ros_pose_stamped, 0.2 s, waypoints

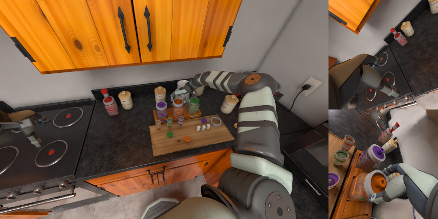R 593 -361 149, 1 1 -100, 72 70 1, 65, tips 13 -1 104, 20 77 105, 5 77 105, -9 36 46. L 472 230 351, 0 0 -100, -100 0 0, 81, tips 13 10 103, 18 -89 104, 3 -89 105, -11 -90 102. Base. Camera 127 -36 668, 62 -29 -73, -43 -90 0
right_pose: {position: {x: 0.5926, y: -0.3611, z: 0.1485}, orientation: {x: 0.390, y: 0.921, z: 0.005, w: 0.003}}
right_gripper: {position: 0.0655}
right_thumb: {thumb_x: 0.0129, thumb_y: -0.0007, thumb_z: 0.1043}
right_index: {index_x: 0.0195, index_y: 0.0774, index_z: 0.1050}
right_middle: {middle_x: 0.0052, middle_y: 0.0773, middle_z: 0.1051}
right_ring: {ring_x: -0.0090, ring_y: 0.0361, ring_z: 0.0464}
left_pose: {position: {x: 0.4717, y: 0.2299, z: 0.3506}, orientation: {x: -0.707, y: 0.707, z: 0.001, w: 0.000}}
left_gripper: {position: 0.0806}
left_thumb: {thumb_x: 0.0126, thumb_y: 0.0103, thumb_z: 0.1033}
left_index: {index_x: 0.0177, index_y: -0.0890, index_z: 0.1043}
left_middle: {middle_x: 0.0034, middle_y: -0.0895, middle_z: 0.1053}
left_ring: {ring_x: -0.0106, ring_y: -0.0901, ring_z: 0.1021}
base: {forward: 0.0000, left: 0.0000, turn_left: 0.000}

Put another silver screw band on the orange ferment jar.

right_pose: {position: {x: 0.5922, y: -0.3610, z: 0.1485}, orientation: {x: 0.449, y: 0.893, z: 0.004, w: 0.003}}
right_gripper: {position: 0.0506}
right_thumb: {thumb_x: 0.0129, thumb_y: 0.0223, thumb_z: 0.1043}
right_index: {index_x: 0.0191, index_y: 0.0645, index_z: 0.1050}
right_middle: {middle_x: 0.0054, middle_y: 0.0669, middle_z: 0.1041}
right_ring: {ring_x: -0.0086, ring_y: 0.0357, ring_z: 0.0467}
left_pose: {position: {x: 0.4716, y: 0.2302, z: 0.3506}, orientation: {x: -0.707, y: 0.707, z: 0.001, w: 0.000}}
base: {forward: -0.0001, left: 0.0000, turn_left: 0.000}
